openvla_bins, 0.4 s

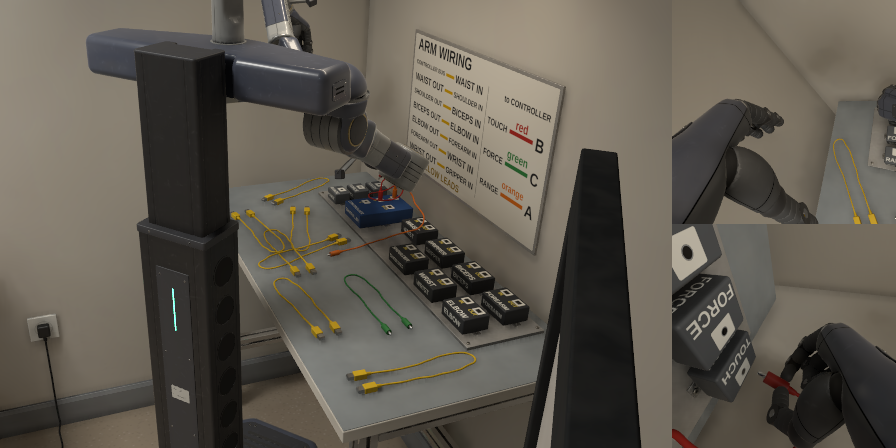R 147 -156 2093, 69 48 55, -38 -41 83, 2, tips 19 34 107, 19 56 108, 7 46 62, -10 43 55, -22 42 51. L -103 -451 1915, -4 90 43, -46 37 -81, 96, tips 15 12 123, 21 -106 124, 4 -106 125, -13 -107 122, -28 -104 102. Base. Camera 1637, 3 -90 -43

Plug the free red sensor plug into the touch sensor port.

133 134 133 128 128 128 0 128 128 128 128 128 128 128 128 128 128 128 128 128 128 128 128 128 128 128 128 128 255 128 128 128 128 128 128 128 128 128 128 128 128 128 128 128 128 128 128
